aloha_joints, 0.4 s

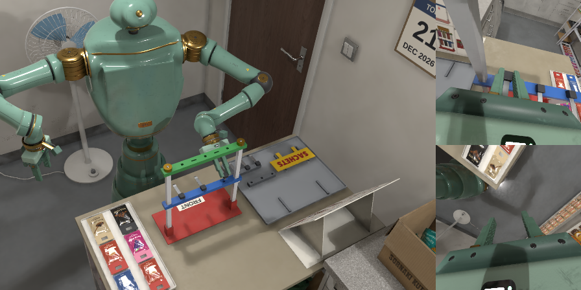R joints 94 76 -82 108 -129 121 -70, 399 -411 352, 1 0 -100, 87 -49 0, 55. L joints 75 49 -101 123 38 -96 -51, 507 218 248, 83 13 -55, 16 -99 1, 19. Torso joints 453. Base. Camera 1556 -291 1543, -65 29 -70, 35 94 7
[1.311, 0.856, -1.760, 2.152, 0.659, -1.677, -0.891, 0.17, 1.635, 1.329, -1.440, 1.886, -2.243, 2.104, -1.213, 0.50, 0.453, 0.000, 0.000, 0.000]

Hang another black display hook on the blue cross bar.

[1.289, 0.846, -1.770, 2.147, 0.617, -1.693, -0.869, 0.00, 1.635, 1.329, -1.439, 1.886, -2.243, 2.105, -1.213, 0.50, 0.453, 0.000, 0.000, 0.000]
